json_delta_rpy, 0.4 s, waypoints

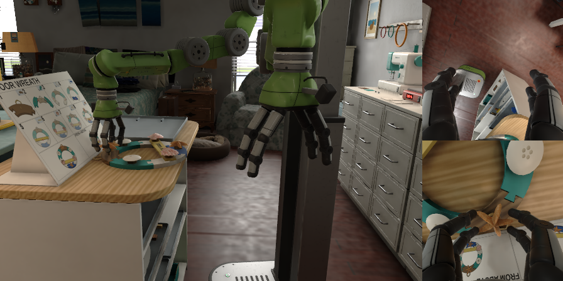R 572 64 47, 2 1 -100, 35 94 1, 54, tips 19 -34 146, 18 35 146, -18 35 147, -18 -34 146. L 171 620 173, 0 0 -100, 95 33 0, 126, tips 18 74 147, 18 -74 147, -18 -74 147, -18 74 147. Base. Camera 352 1161 359, -10 -96 -26, -100 10 1

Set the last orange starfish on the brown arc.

{"right": {"position": {"x": 0.1, "y": -0.3, "z": -12.5}, "rotation": {"roll": 0.0, "pitch": 0.1, "yaw": 0.0}, "grip": 0.31, "thumb": {"thumb_x": 0.0, "thumb_y": 1.5, "thumb_z": 0.5}, "index": {"index_x": 0.0, "index_y": -3.1, "index_z": -0.9}, "middle": {"middle_x": 0.0, "middle_y": -3.1, "middle_z": -0.9}, "ring": {"ring_x": 0.0, "ring_y": 2.5, "ring_z": -0.4}}, "left": {"position": {"x": 0.6, "y": 0.1, "z": -0.2}}}
